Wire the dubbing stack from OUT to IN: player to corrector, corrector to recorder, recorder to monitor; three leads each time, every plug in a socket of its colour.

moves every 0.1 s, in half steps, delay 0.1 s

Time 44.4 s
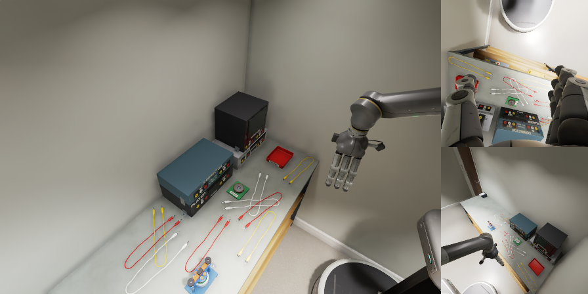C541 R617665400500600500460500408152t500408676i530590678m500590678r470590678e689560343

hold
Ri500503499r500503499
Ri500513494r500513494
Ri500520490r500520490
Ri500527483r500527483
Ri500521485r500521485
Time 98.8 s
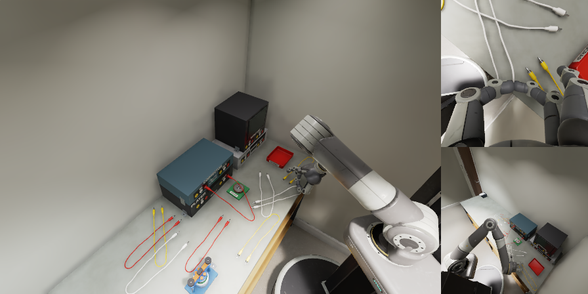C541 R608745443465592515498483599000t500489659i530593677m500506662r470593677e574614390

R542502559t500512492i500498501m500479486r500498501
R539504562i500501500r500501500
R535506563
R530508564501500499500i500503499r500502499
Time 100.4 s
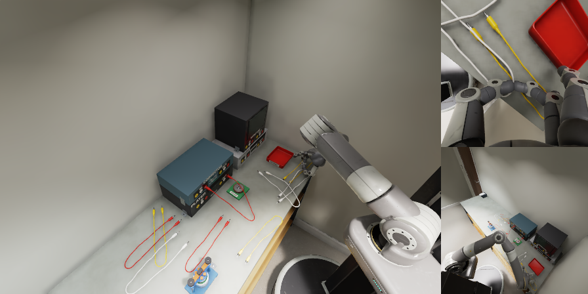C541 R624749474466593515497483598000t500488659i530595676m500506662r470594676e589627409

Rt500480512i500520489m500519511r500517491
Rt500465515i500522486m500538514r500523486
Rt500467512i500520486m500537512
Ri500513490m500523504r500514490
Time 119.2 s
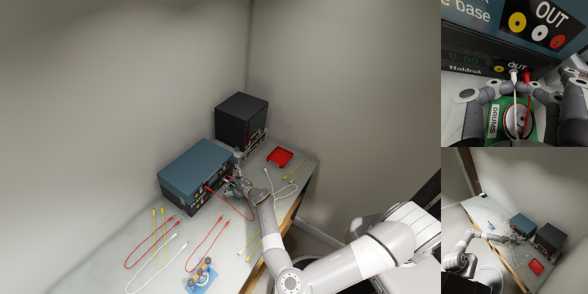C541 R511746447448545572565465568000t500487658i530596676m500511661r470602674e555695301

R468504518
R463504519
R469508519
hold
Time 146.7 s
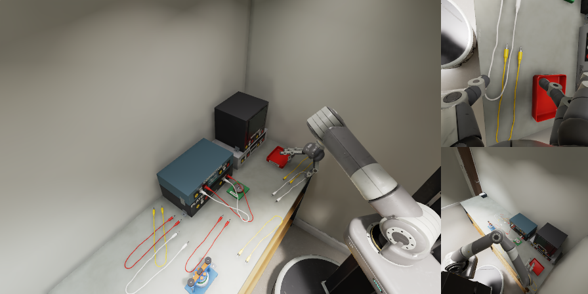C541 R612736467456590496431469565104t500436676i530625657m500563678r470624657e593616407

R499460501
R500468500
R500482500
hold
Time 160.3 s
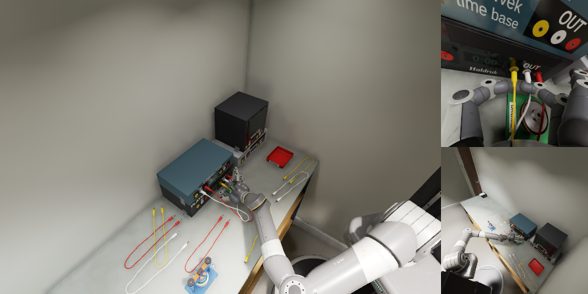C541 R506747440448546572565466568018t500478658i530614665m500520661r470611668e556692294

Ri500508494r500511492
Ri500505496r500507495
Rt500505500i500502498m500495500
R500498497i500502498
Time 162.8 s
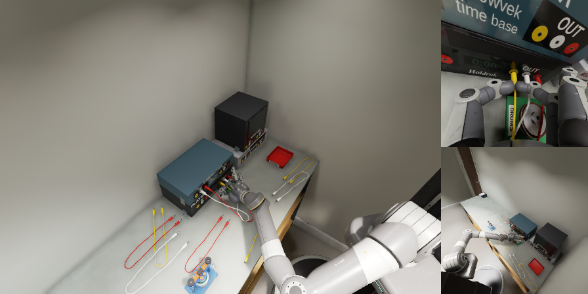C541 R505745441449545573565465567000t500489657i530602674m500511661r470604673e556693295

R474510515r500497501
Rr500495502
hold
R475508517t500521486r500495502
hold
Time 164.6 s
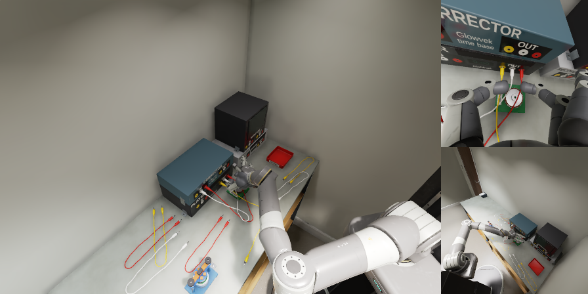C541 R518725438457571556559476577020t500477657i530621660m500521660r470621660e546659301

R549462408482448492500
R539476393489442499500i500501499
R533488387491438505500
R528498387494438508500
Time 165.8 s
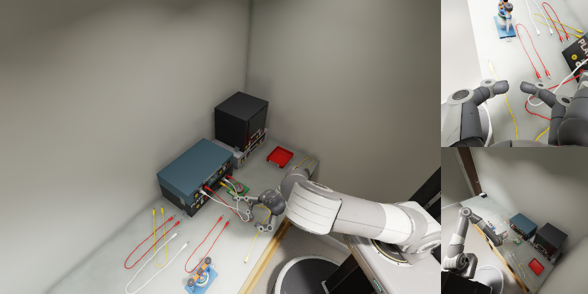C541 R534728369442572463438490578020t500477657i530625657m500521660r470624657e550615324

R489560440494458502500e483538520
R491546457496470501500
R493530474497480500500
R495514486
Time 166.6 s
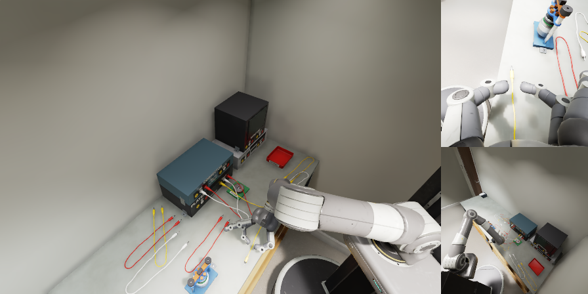C541 R532741355455570444418492556020t500477657i530625657m500521660r470624657e547622326

R486536478503490500500
R483546472503490500500
R484548476503492500500
R487542482501494501500e490540485
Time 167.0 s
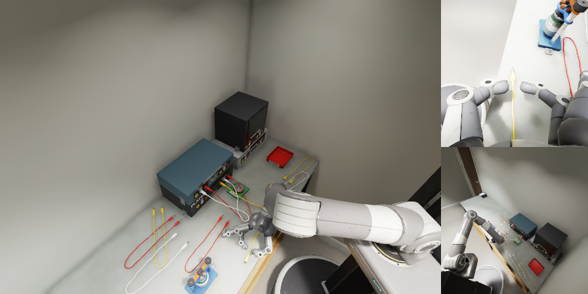C541 R529749351459571442414491550020t500477657i530625657m500521660r470624657e545629323

R491532490
R495518494
hold
Rt500500501r500499501
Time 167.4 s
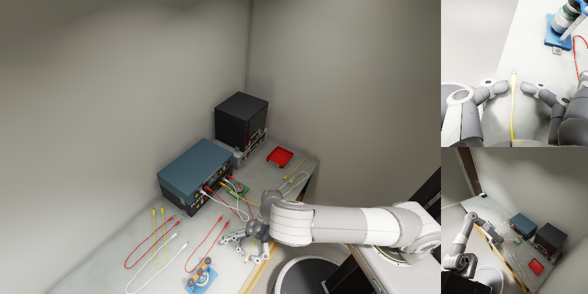C541 R527754349460571442413490548020t500478657i530625657m500521660r470625656e544633322

hold
Rt500503501m500496500
Rt500504501m500495500
Rm500495500
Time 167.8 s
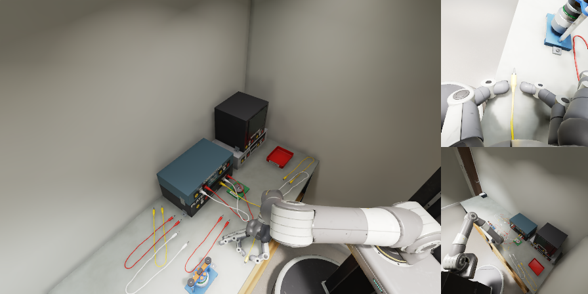C541 R527754349459571442413490548017t500479657i530625657m500519660r470626656e544633322

Rt500503500m500495500
Rt500503500m500495500
Rt500503500m500495500
Rt500503500m500495500
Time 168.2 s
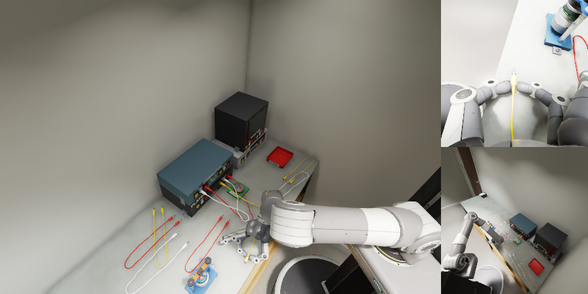C541 R527754349459571442413490548006t500483657i530625657m500512660r470626656e544633322

Rt500499500m500499500
Rt500502499i500498502m500495497r500497503
Rt500503498i500495504m500494496r500494505
Ri500494505m500494497r500495505
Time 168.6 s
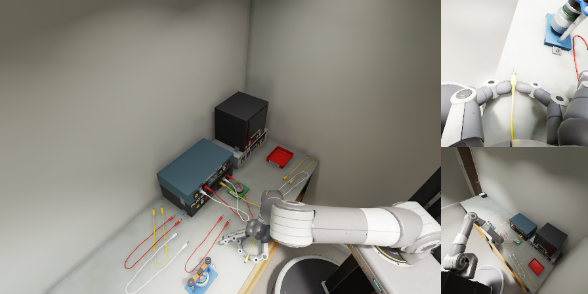C541 R527754349459571442413489549005t500483658i530623659m500511660r470625657e544633322

R501502499t500504498i500495504
Rt500505498i500496503m500493497r500494505
Ri500496503m500492496r500495504
hold
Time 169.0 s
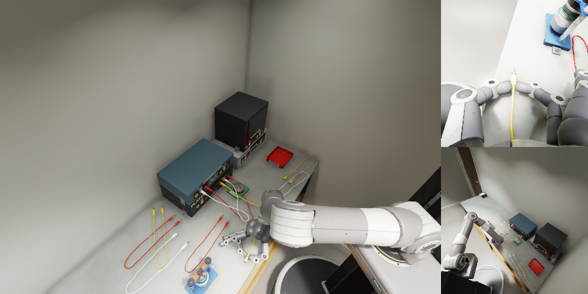C541 R527754349459571443413489549005t500483658i530616664m500511660r470624658e544633322

Rt500506497i500498502m500490495r500493506
hold
Rt500507496i500498502m500489494
R503500497t500508496i500497502m500488493
R500484497
R496460498497502497500t500509495m500486492
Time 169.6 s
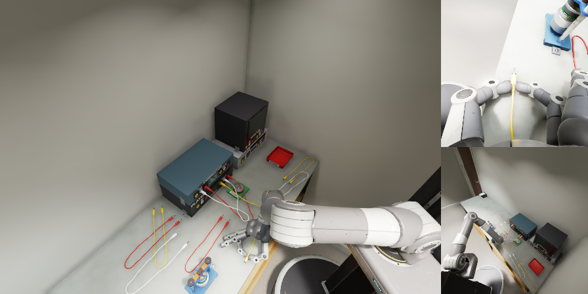C541 R527754349459571443413489549004t500484658i530613666m500511660r470622659e545632321

R480432499497512500500i500499501r500495504
R465410499498526504500t500510495i500497502m500485491r500496503e528434456
R451400499498536507500t500510494i500495503m500484490r500495503e535434434
R441400499500542508500i500496502m500483490r500495503
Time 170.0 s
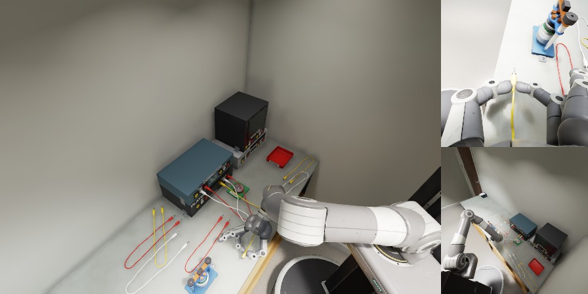C541 R521738349450570448421488560004t500484658i530611668m500511660r470615665e550618312

R436408506502548509500t500511494i500496502r500495503
R434414513502552509500t500511493i500498501m500482489r500494503
R439424522504554507500t500512493m500481488r500496503
R444434534507556505500i500501500r500498501
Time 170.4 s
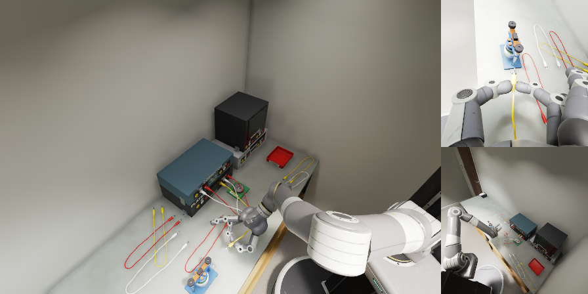C541 R507718351432567471448484584004t500484658i530606670m500511660r470608669e562609292

R449444542508556500500t500513492m500480487e555512400
R452454548510558499500m500479487e551522409
R454462554510558496500e542524427
R458470559510558496500t500514491i500499501m500478485r500499501e533522447
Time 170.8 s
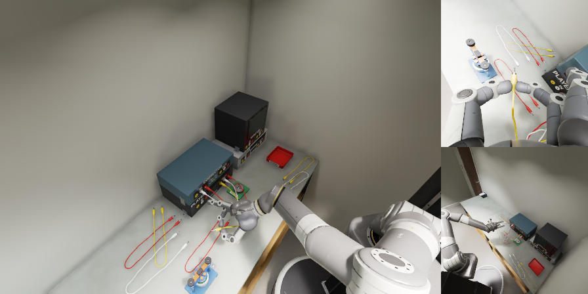C541 R496706362427568505487479597004t500484658i530608670m500511661r470607670e572612274

R461480561510556496500e518524463
R467492562510556496500t500515490i500499500m500477484r500498501e504522480
R471508563510554499500
R478526565511554501500t500516490m500476483r500498501
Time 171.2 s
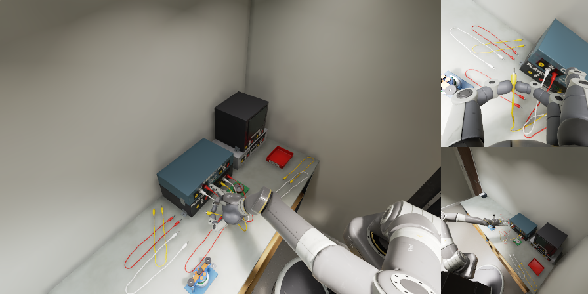C541 R489703374436570533522475594004t500484658i530607671m500511661r470606671e574614270

R482544564513550502500t500516489i500498501m500475482
R484556560514542504500
R485566559513536502500t500517489i500497502m500474481r500498501
R481564557511528501500
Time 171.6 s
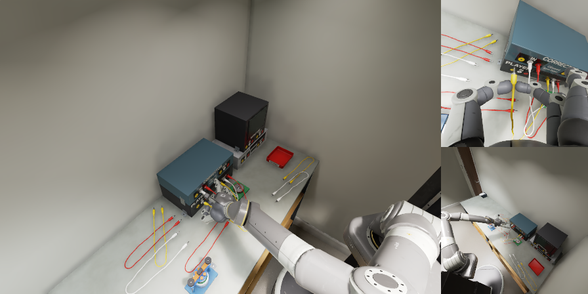C541 R485711388452565559554469578004t500484658i530605671m500511661r470604671e567619275

R471552552508520503500t500518488i500497501m500473480r500498501
R471534539505512503500i500497501m500472479r500498501
R476522524
R487510512t500519487i500499501m500471478r500498501
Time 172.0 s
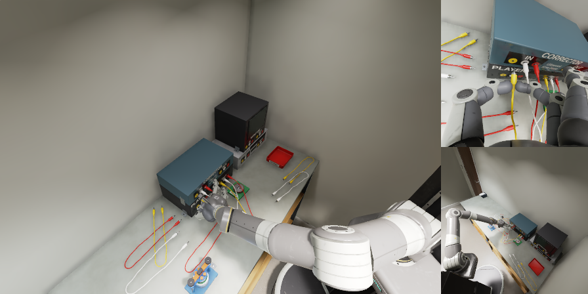C541 R480722399462560570567466566004t500484658i530601673m500511661r470602672e557615295

Rt500518487i500497502m500472479r500496502
Rt500515490i500492504m500476484r500493504
Rt500512492i500492504m500481488r500492504
Rt500511493m500483489
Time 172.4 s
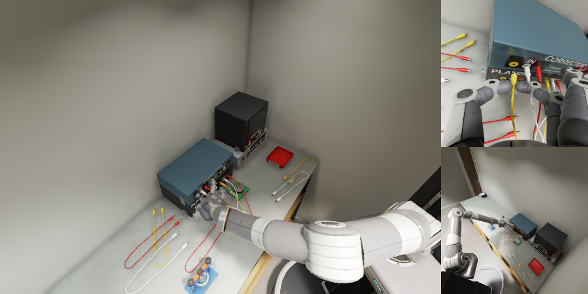C541 R479724401462560570567465566004t500484658i530596676m500511661r470597675e556617297

Ri500498500r500498501
R500500503497502497500
R497498503491506492500i500502499r500501499
R496494504487506488500t500512492m500481488e506430612
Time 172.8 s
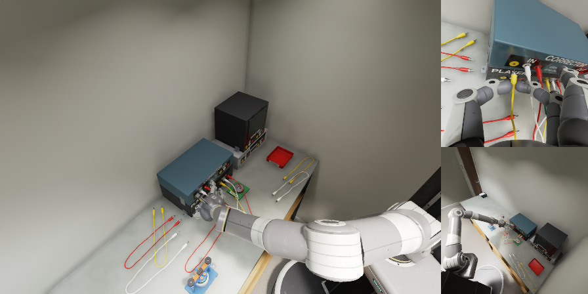C541 R479724401463561570567465566004t500484658i530592677m500511661r470593677e555615300

R494492505489504491500
R493498501
R493500501t500511493m500483489
R494500505
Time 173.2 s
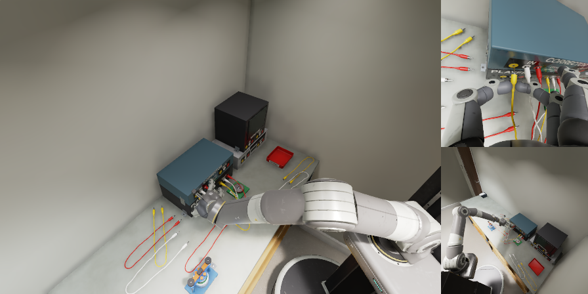C541 R477723401469567567567466566004t500484658i530594676m500511661r470594676e556605317

R494500505
R494500505
hold
Rt500512492m500481488r500501500
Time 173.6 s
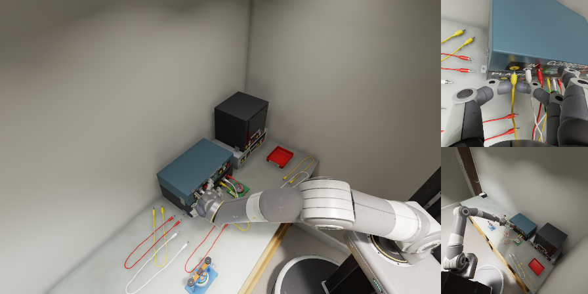C541 R476723402469568567567466566004t500484658i530594676m500511661r470594676e556606318

Rt500514491m500478485
Rt500516489m500474482
R500500503t500519486m500470477
R501500504503500503500t500521484m500467474
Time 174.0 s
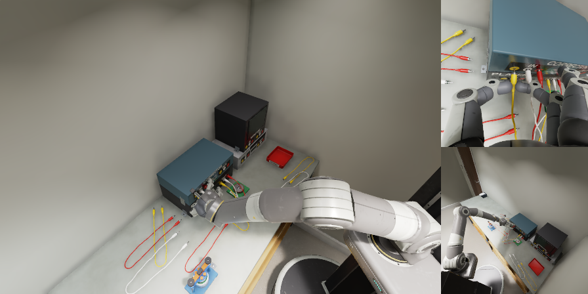C541 R476723402469568567567466566004t500484658i530594676m500511661r470595676e556606318

R502500506505500506500t500522484m500466473
R504500507507500505500e496518471
R504500510507502505500m500466472
R501498510
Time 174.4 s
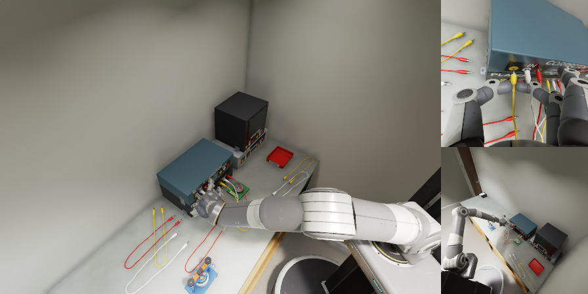C541 R477723403466564569568466565004t500484658i530594676m500511661r470595676e555608313

R497498511
R492498512
R491498514
R492500512m500465470
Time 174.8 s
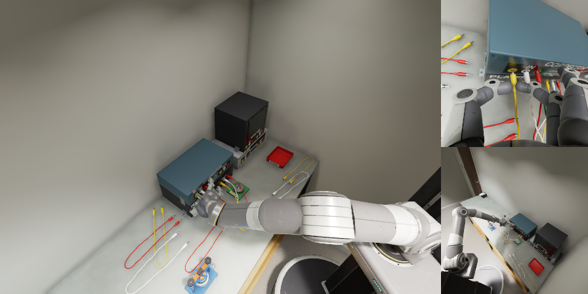C541 R476723404466563570569466564004t500485657i530594676m500512662r470595676e555610312

R489498512
R486498515
R485498516
hold
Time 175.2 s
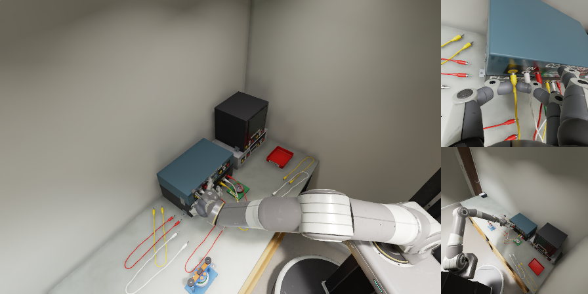C541 R475723405466563570569466564004t500485657i530594676m500512662r470595676e554610314

hold
hold
hold
hold
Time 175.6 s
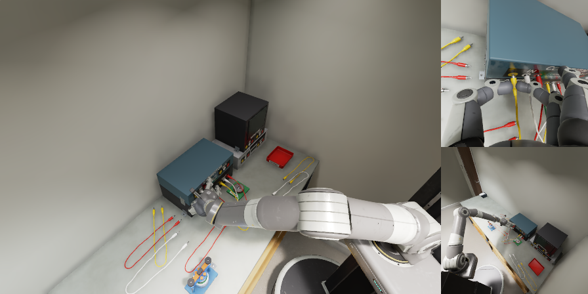C541 R474723405467563570569466564004t500485657i530595676m500512662r470595676e554610314

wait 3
R500500503t500518489m500469475
R501500499499500499500t500508496m500485491
Rt500499500m500501500
R503502500500500500500t500498500m500502500
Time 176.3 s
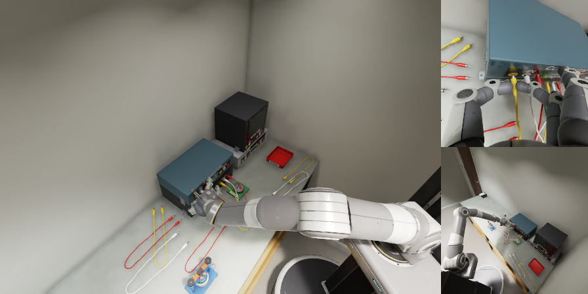C541 R474723405467563570570466563004t500485657i530595676m500512662r470595676e554609315

R506502497505496506500t500496500m500504500e498520459
R510504494511490509500t500496500m500505500e498544416
R515502492511490509500t500494500i500513494m500507499r500512494e501550411
R514502495509492508500t500497500i500520489m500505498r500520489e502514469
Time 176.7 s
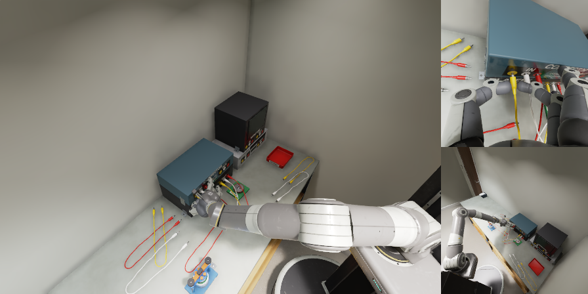C541 R476723404461558571568466565012t500481657i530595676m500516662r470595676e554616302

R507502496509492508500t500499501i500519489r500520488e500484521
R500502497508492509500t500500501i500514490m500500499r500516489
R500502494509490510500i500510492r500511491
R502504493511488512500r500507494
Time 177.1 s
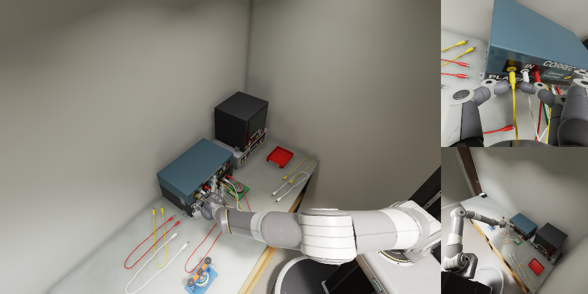C541 R477724404455552573567466566018t500479658i530617664m500520660r470617664e554614305

R503504497509490510500i500508493r500503497
Ri500505496
Ri500505496r500505496
R501500501
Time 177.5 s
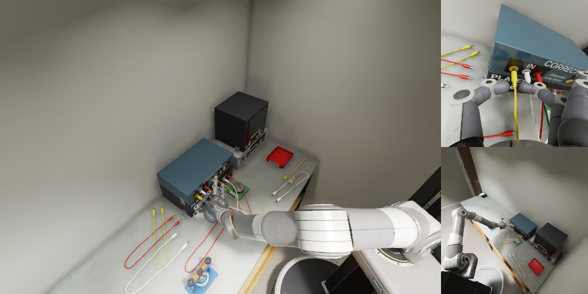C541 R477724403447545572564466568017t500479658i530623659m500519660r470620661e553614307

hold
Ri500502498
R500498500t500505500i500502498m500495500
R501496499
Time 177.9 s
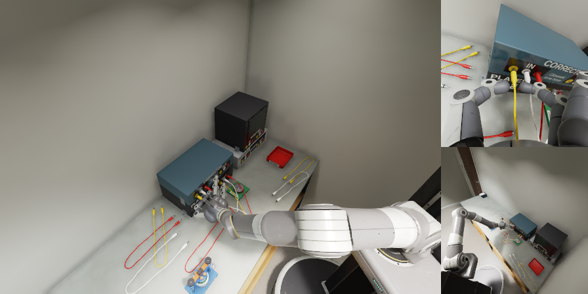C541 R478724403447545572565466568017t500479658i530623659m500519660r470625657e553614307

Rm500495500
Rt500504500i500502498m500494500
Rm500495500
R500498500t500504500m500494500
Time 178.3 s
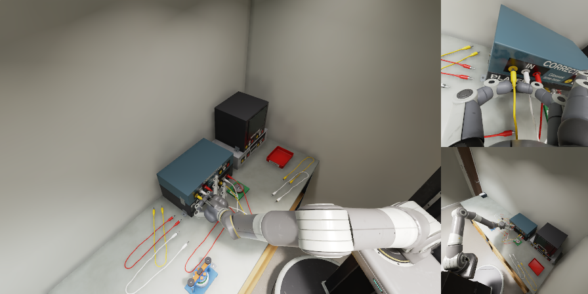C541 R478724403447545572565466568007t500484658i530622659m500513660r470625657e553614307

R499498499t500504500m500495500
Rt500500499m500494499
Rt500503498i500502498m500493496r500498502
Rt500505497i500500499m500492495r500496503
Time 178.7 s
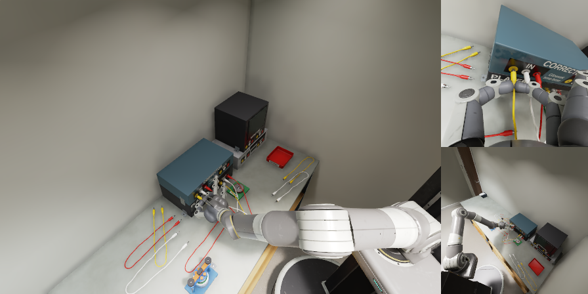C541 R478723403447545572565466568000t500485659i530622660m500509661r470625657e554614307

Ri500499500m500492495r500496504
Rt500506497i500499500m500491495r500496503
Ri500501499m500490494r500494505
R497498503t500507496i500501499r500494505
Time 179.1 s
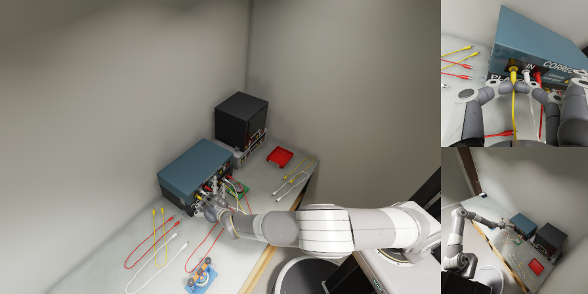C541 R478723403447545572565466568000t500486659i530616664m500509661r470621660e554614307

R493498504i500501499m500489493r500493505
R490498506t500508496i500501499m500488493
R485500510t500508495m500487492r500496503
R485500513m500486492r500496503
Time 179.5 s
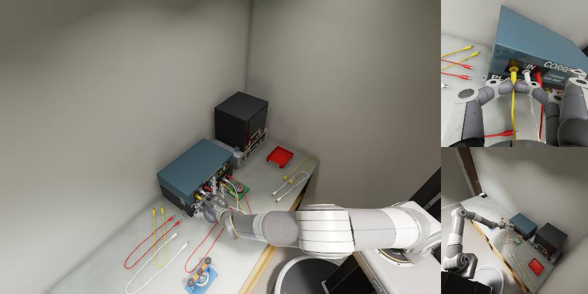C541 R477723403447545572565466568000t500486658i530612667m500509661r470613667e553614307

R484500515t500509496m500485492
R481500517t500509496m500484492r500499500
R478500520t500509495m500483491r500501499
R475500523t500510495i500505496r500501499
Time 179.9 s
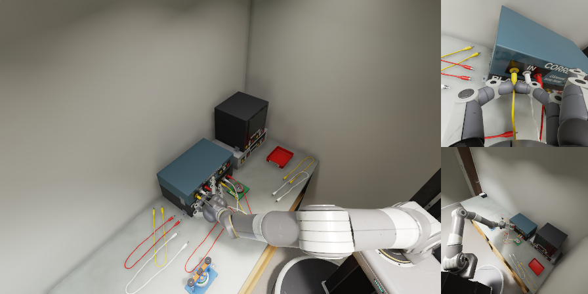C541 R477723403447545572564466568000t500486657i530611668m500510660r470609669e553614307

R473504524m500482491
R473502524t500510496m500481491r500499500
hold
Rt500511496i500504497m500479491r500499501
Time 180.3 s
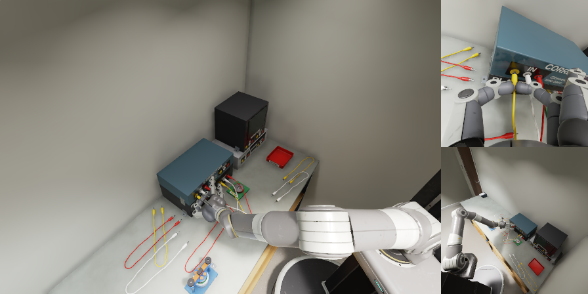C541 R476723403447545572564466568001t500487656i530612668m500512658r470609668e553615308

Rm500478490
hold
R479502521t500512495i500502498m500477489r500498501
R486502515
R492500512t500513494m500475488r500498501
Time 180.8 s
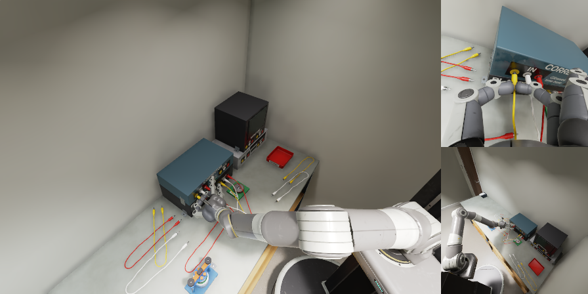C541 R476723403447545572564466568001t500487656i530610669m500511659r470607670e553615308

R495500512
R497500511t500514493i500505497m500475486r500498501
Rm500475484
R492500515t500516491i500504497m500474483r500498501
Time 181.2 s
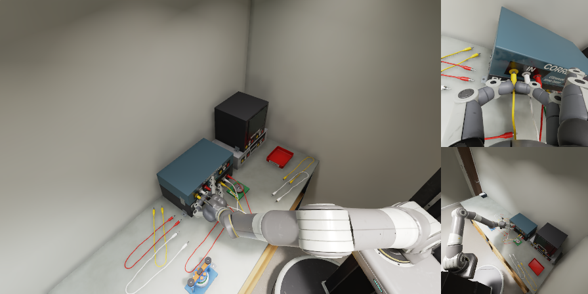C541 R476723403447545572564466568000t500486657i530612667m500510660r470605671e553614308

R486500518
R482500522t500516490i500498501m500473482r500498501
R477500526
R473500527t500517490i500496502m500472481r500498501
